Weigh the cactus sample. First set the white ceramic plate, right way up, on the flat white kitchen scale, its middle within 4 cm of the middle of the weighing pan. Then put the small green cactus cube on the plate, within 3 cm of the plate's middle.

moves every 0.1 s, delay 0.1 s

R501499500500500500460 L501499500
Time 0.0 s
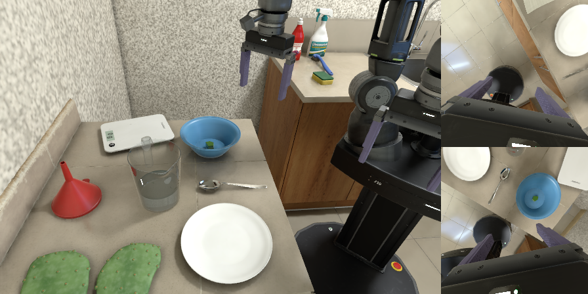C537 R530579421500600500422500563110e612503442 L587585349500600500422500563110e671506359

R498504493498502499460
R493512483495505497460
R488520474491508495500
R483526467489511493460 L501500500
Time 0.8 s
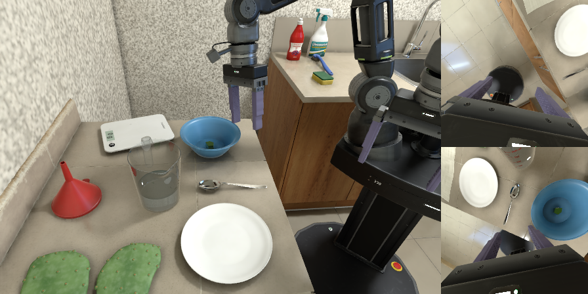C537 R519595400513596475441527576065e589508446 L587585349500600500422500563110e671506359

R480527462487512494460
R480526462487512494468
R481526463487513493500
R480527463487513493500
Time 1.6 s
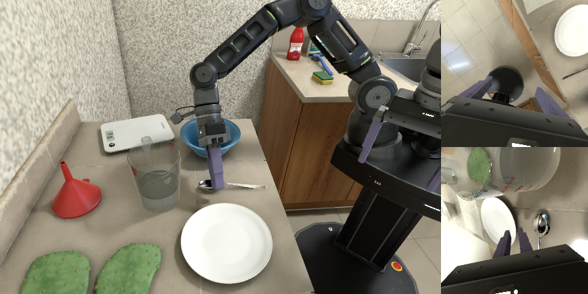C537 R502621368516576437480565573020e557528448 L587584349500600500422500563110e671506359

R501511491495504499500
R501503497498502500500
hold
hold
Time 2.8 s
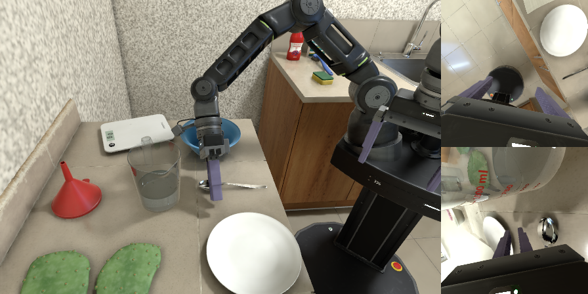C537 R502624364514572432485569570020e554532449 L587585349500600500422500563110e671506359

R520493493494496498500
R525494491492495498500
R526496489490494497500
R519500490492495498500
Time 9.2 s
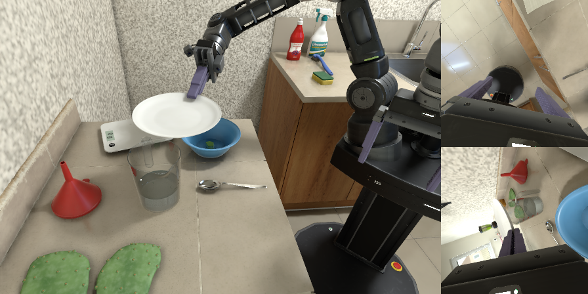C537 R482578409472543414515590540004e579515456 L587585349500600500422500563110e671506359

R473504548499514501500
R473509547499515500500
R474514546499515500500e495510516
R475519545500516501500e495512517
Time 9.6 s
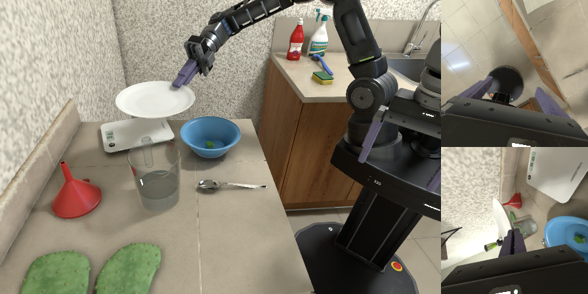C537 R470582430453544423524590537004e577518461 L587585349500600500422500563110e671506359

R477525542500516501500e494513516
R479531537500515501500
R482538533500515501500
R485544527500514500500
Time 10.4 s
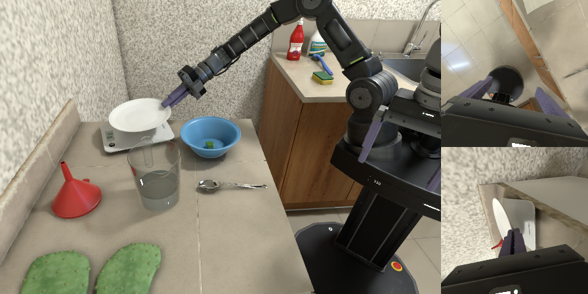C537 R455616456431551449542586530004e569531473 L587585349500600500422500563110e671506359

R502514500503501497500
R502510499502499497500
R502507500501499498500
R502505500501500499500
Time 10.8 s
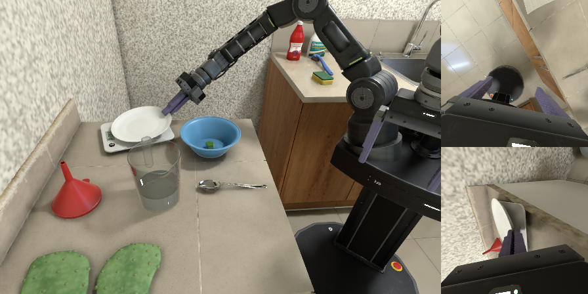C537 R455621456434556451546583533004e567532473 L587584349500600500422500563110e671506359

R501502499502500500519
R501501499
hold
hold
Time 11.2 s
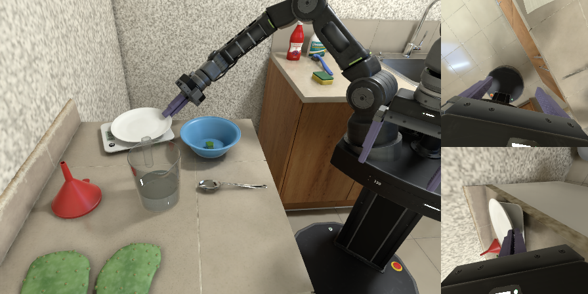C537 R456623456434557452546582534013e567533473 L587585349500600500422500563110e671506359

hold
hold
hold
hold
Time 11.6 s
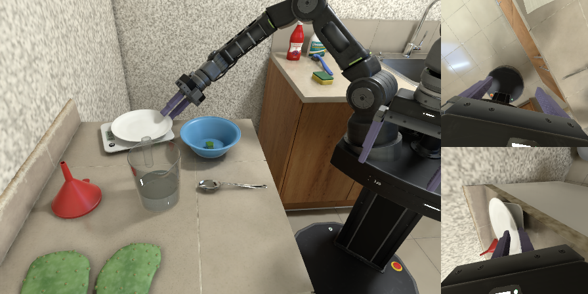C537 R456623456434558452546582534023e567533473 L587585349500600500422500563110e671506359

R510494507
R519488513499502498500
R518482511497505494500
R512478506495507490500
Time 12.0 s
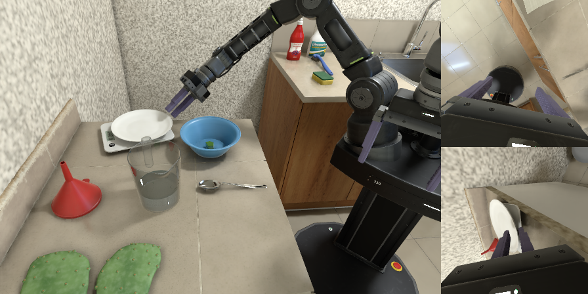C537 R460619460434559453549581532023e569529472 L587585349500600500422500563110e671506359

R510477502494508487500
R511479499494509486500
R514481495494510486500
R517483493494510486515
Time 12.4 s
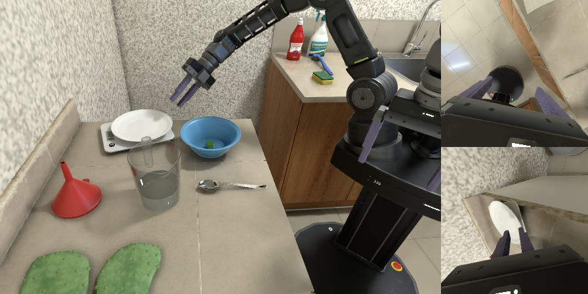C537 R465610460440567456568572517023e573522465 L587585349500600500422500563110e671506359

R521486490494510486500
R523490487494510486500
R524493486494510486500
R524495485494510486500
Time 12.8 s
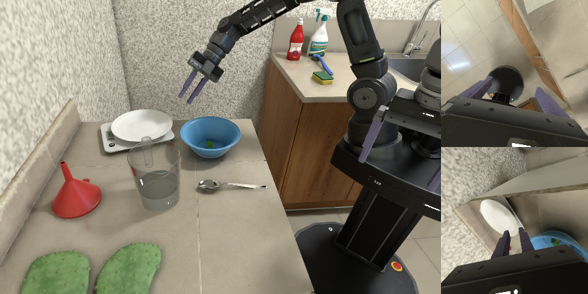C537 R474605455448574458582557498028e579516458 L587585349500600500422500563110e671506359

R525497485494509486500
R526499485494509486500
R525501485494510486500
R525503484494510486500
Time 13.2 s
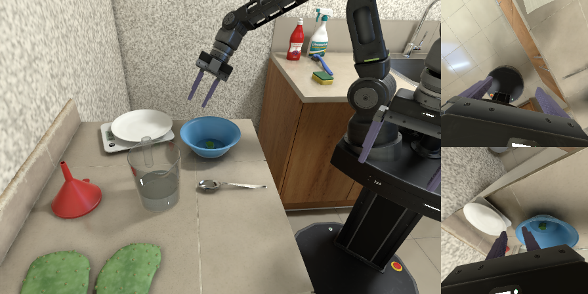C537 R485605448458580458591537480038e584511453 L587585349500600500422500563110e671506359

R525504485494510486500
R525506485494509486500
R524507485494509487500
R522507487495509488500
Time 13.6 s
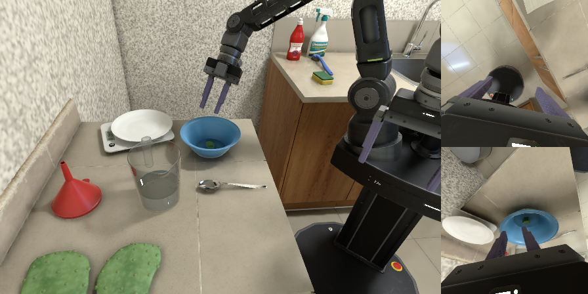C537 R496608441470584455591512461038e588509450 L587585349500600500422500563110e671506359

R517505490496506490500
R512503493497504493500
R506501497
hold
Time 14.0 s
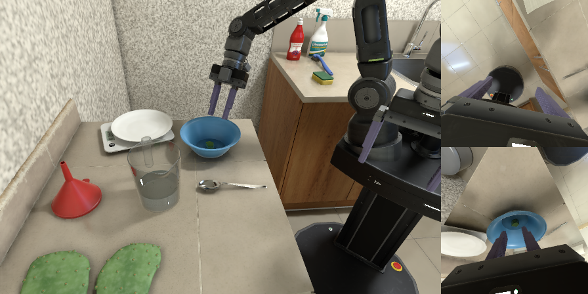C537 R501610437476585453589500454038e588509449 L587585349500600500422500563110e671506359

R502499499500500500500
hold
R501501499
R498509494
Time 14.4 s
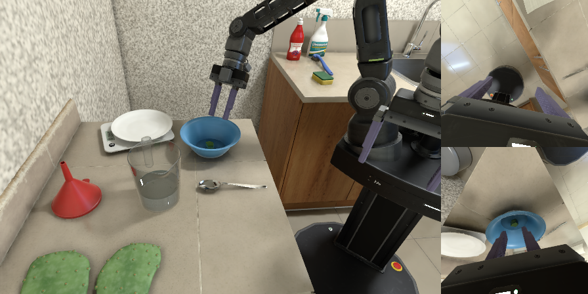C537 R501610437476585453589500454038e588509449 L587585349500600500422500563110e671506359

R495518488
R493525483
R493528481
R494525484
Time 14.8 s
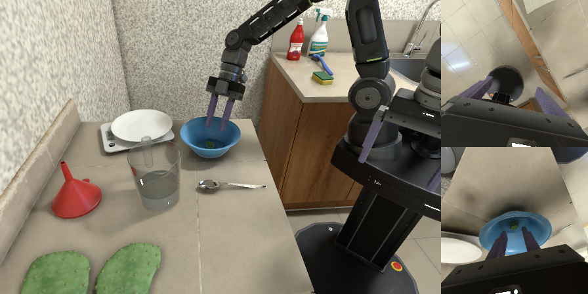C537 R499619431476585453589500455038e584511452 L587585349500600500422500563110e671506359

R495518488500500500497
R497513492
R498510494500500501496
R499506496
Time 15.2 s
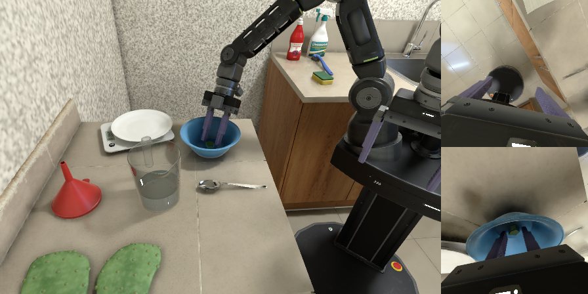C537 R496627426476585453589500455038e578515455 L587585349500600500422500563110e671506359

R501502498500500500497e498502505
hold
R501499501500501500497
hold
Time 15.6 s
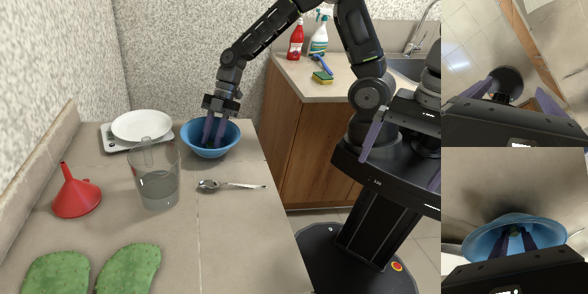C537 R496629425476585453589500455029e576516456 L587585349500600500422500563110e671506359

R501499500500500500497
hold
hold
hold
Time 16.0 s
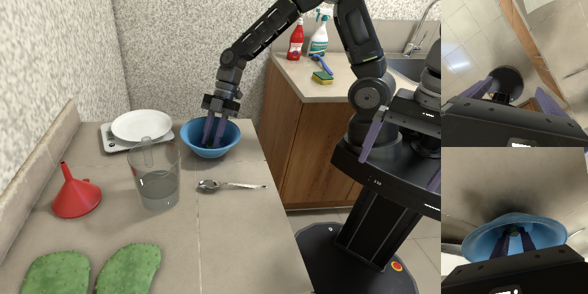C537 R496629425476585453589500454028e576516456 L587585349500600500422500563110e671506359

hold
hold
R502499500
hold
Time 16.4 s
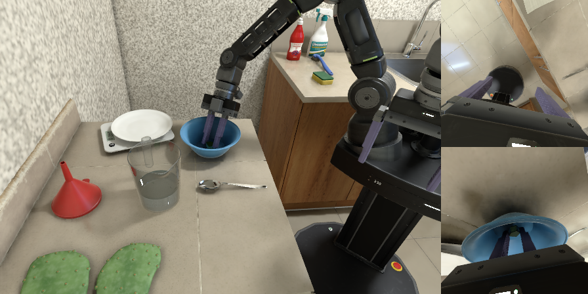C537 R496629425476585453589500454028e576516456 L587585349500600500422500563110e671506359

hold
hold
R499485500
R497470501
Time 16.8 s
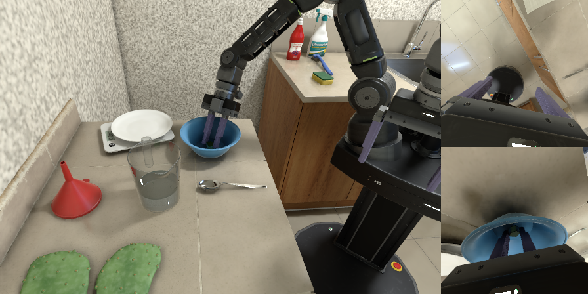C537 R496628425476585453589499454028e576516456 L587585349500600500422500563110e671506359

R497460501
R497457501
R496465501
R498477501
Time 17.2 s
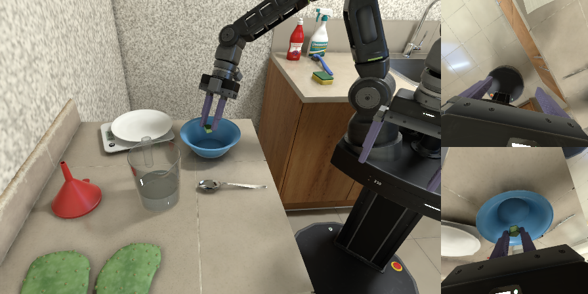C537 R494611426476585453589500454028e583511451 L587585349500600500422500563110e671506359

R500488501
hold
R501499500
hold
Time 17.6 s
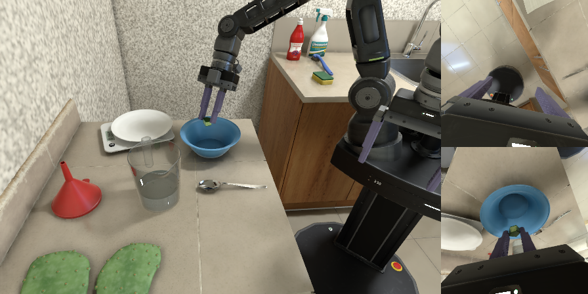C537 R493607426476585453589500454028e584510450 L587585349500600500422500563110e671506359

R499499500500501500500
R486500504500505501500
R471501509500510501500
R459502512500514500500
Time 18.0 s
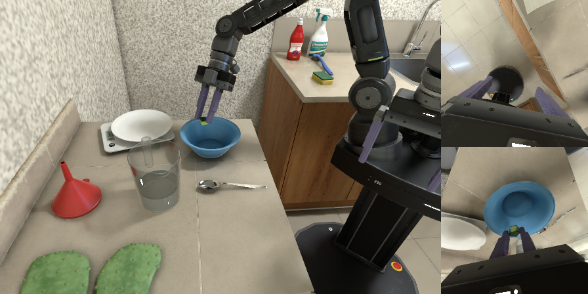C537 R488607428473585454586500449028e583511451 L587584349500600500422500563110e671506359

R451503514500516500500
R448503515500518501500
R448502516500518501500
R448501516500518501500
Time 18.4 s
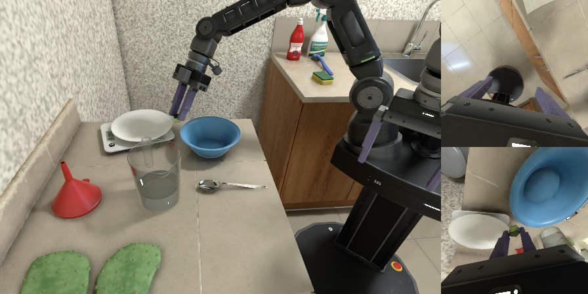C537 R466609434463585462571499430028e572519456 L587585349500600500422500563110e671506359

R449503515500519501500e471526502
R451509515501518501500
R456516514501516502500
R471521509500510502500
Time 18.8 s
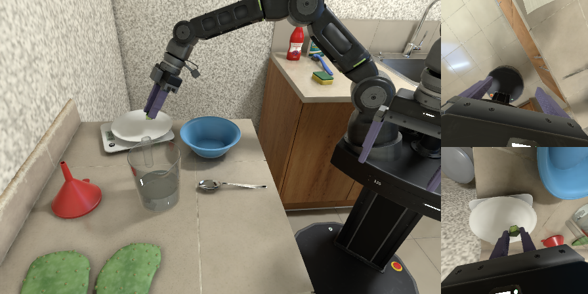C537 R443613442455585473550499413028e558531457 L587585349500600500422500563110e671506359

R488522504500505501500
R497518502
R500513501
R502507501
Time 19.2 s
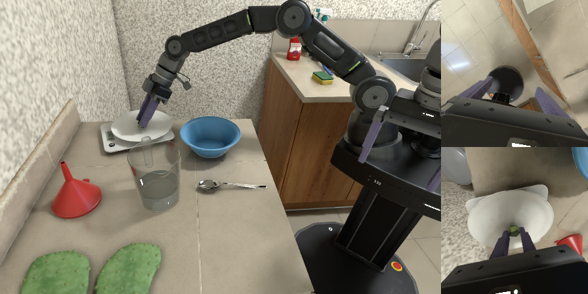C537 R438623443453585476544500410028e551540456 L587585349500600500422500563110e671506359

R502502500
hold
R501499500
hold
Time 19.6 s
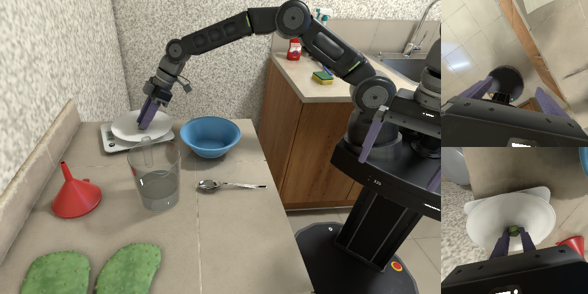C537 R438624443452585477544500410028e551540456 L587585349500600500422500563110e671506359

hold
R502499500500500501512
hold
hold
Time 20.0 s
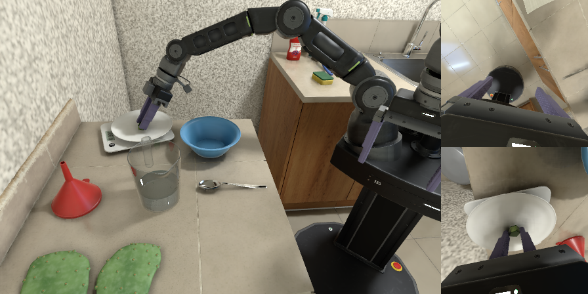C537 R438624443452584477544500410028e551540456 L587585349500600500422500563110e671506359

hold
hold
hold
R502496501
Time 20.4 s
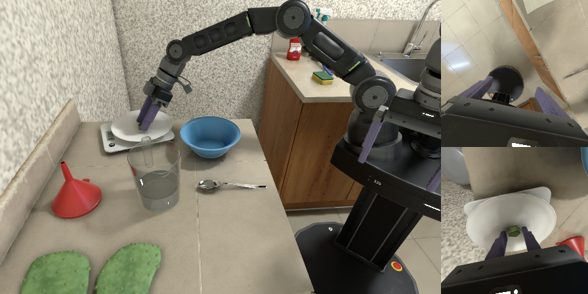C537 R438624443452584477544500410040e551540456 L587585349500600500422500563110e671506359

R507485503
R513473506
R521463510
R527459512
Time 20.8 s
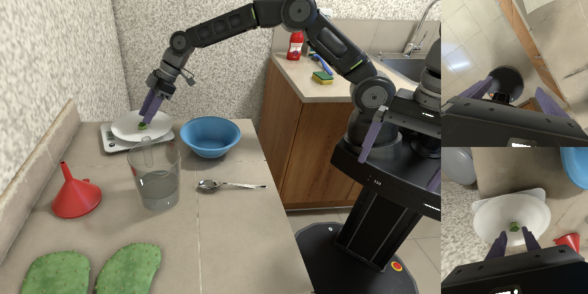C537 R441616445452584477544500410040e554535456 L587585349500600500422500563110e671506359

R529459514
R528462513500500499500
R522471510
R515481507
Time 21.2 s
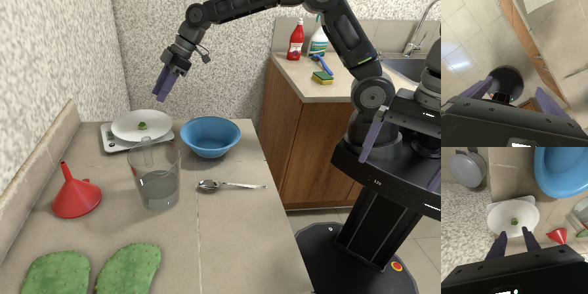C537 R453599451451584477543501410040e567522456 L587584349500600500422500563110e671506359

R508490504
hold
hold
hold
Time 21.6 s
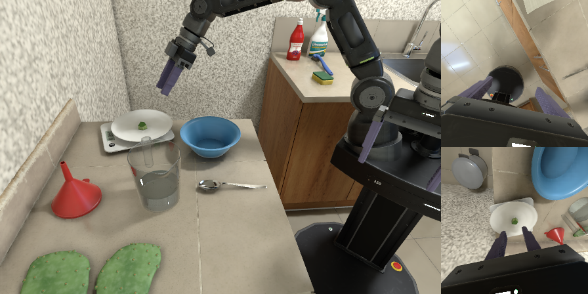C537 R456596452452585477544500410040e570520456 L587585349500600500422500563110e671506359

hold
hold
hold
hold
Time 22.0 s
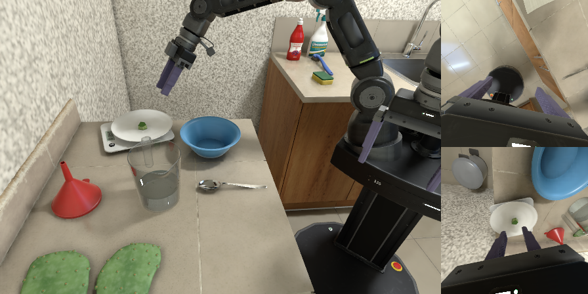C537 R456596452452585477544500410040e570520456 L587585349500600500422500563110e671506359

hold
hold
hold
hold
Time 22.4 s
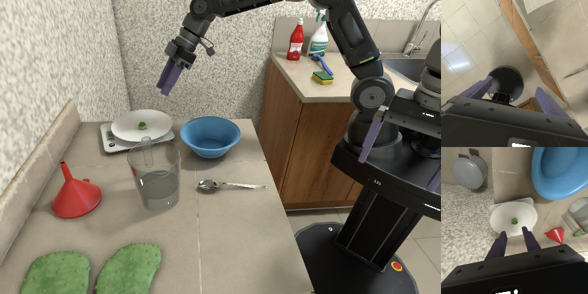C537 R456596452452585477544500410040e570520456 L587585349500600500422500563110e671506359

hold
hold
hold
hold
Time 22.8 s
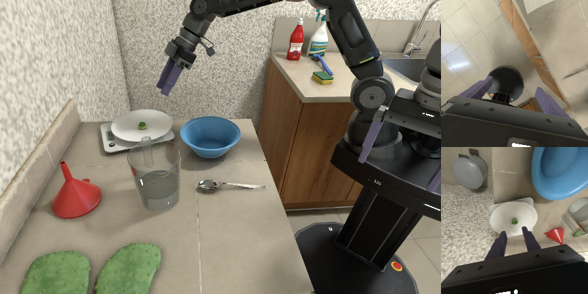C537 R456596452452585477544500410040e570520456 L587585349500600500422500563110e671506359

done
